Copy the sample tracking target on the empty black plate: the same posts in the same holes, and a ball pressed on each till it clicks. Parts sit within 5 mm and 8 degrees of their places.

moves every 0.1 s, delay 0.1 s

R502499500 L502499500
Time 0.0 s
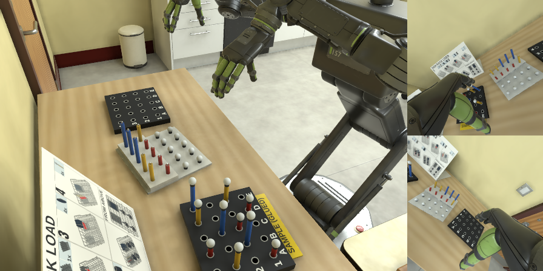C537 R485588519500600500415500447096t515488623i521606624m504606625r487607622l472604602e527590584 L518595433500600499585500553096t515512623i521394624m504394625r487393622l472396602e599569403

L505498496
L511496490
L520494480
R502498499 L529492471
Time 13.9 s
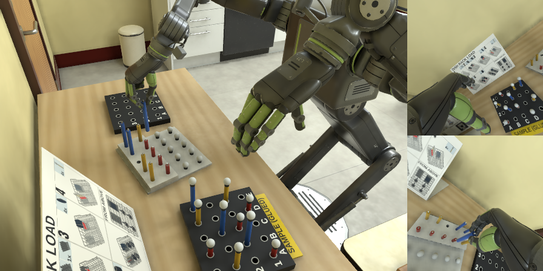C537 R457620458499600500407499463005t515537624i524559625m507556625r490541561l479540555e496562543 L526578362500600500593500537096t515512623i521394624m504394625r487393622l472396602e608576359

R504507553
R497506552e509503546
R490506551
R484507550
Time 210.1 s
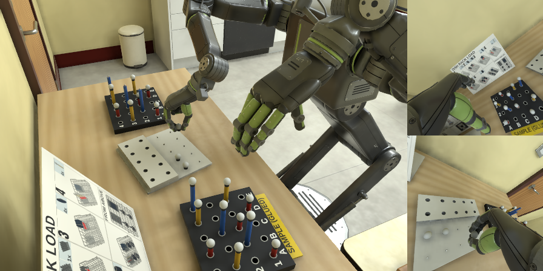C537 R475643460500600500401500514008t515534624i523557625m507558625r490541559l479541553e494572530 L526578361500600500593500537096t515512623i521394624m504394625r487393622l472396602e608576359

R465487538t500506498r500501499
R465488538
R465488538
R465488539t499504499i500498500
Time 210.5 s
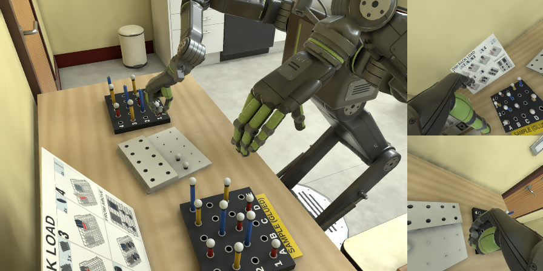C537 R460638476500600500401500514008t515535624i523557625m507558626r490542558l479541553e494570547 L526578361500600500593500537096t515512623i521394624m504394625r487393622l472396602e608576359

R465488539
R465488538
R465488538t500506498m499496498
R465488539
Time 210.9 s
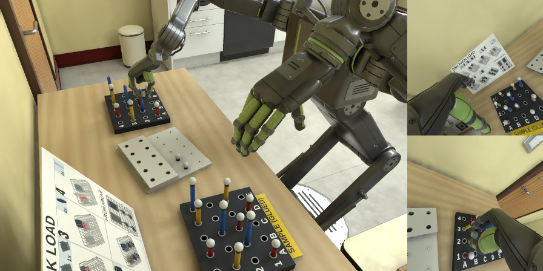C537 R444633492500600500401500514008t515534624i524557625m507558626r490542558l479541553e497570560 L526578361500600500593500537096t515512623i521394624m504394625r487393622l472396602e608576359

R465488539
R465488538t500506499i500497499m500495498l500500499
R465488538500500501500t500506499r500501499
R465489538r500501498e503500508
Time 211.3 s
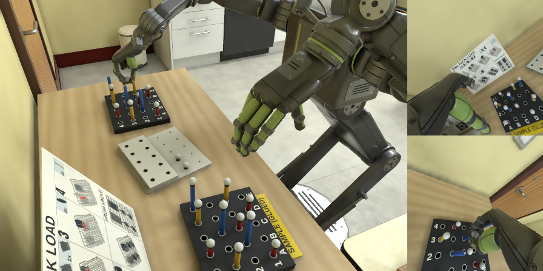C537 R429628508500600500401500514006t515536624i524556625m506557625r490542558l478541552e499571567 L526578362500600500593500537096t515512623i521394624m504394625r487393622l472396602e608576359

R465492539t500507498i499497499l500501499e502500505
R465495539m500495498
R468502535
R475509528
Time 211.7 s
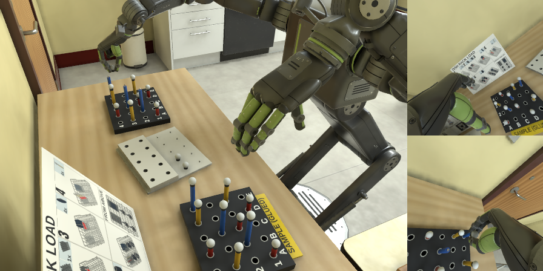C537 R414627524500600500401500514005t515536624i524556625m506557625r490543556l478542551e499573568 L526578362500600500593500537096t515512623i521394624m504394625r487393622l472396602e608576359

R484513518
R493514509
R499510503
R501506501
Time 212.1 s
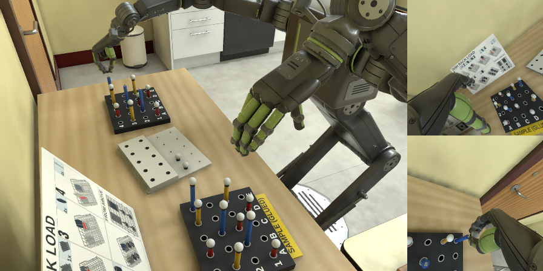C537 R409633529500600500401500513005t515536624i524556625m507557625r490543556l478542551e498576567 L526578362500600500593500537096t515512623i521394624m504394625r487393622l472396602e608576359

R501502500
hold
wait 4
R502499500
hold
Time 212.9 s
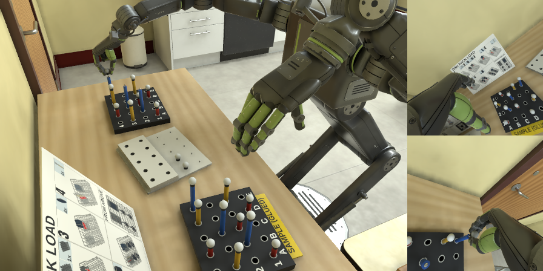C537 R409633529500600500401500514005t515536624i524556625m507557625r490543556l478542551e498577567 L526578362500600500593500537096t515512623i521394624m504394625r487393622l472396602e608576359

hold
hold
R501500500
R500502500
R500503500
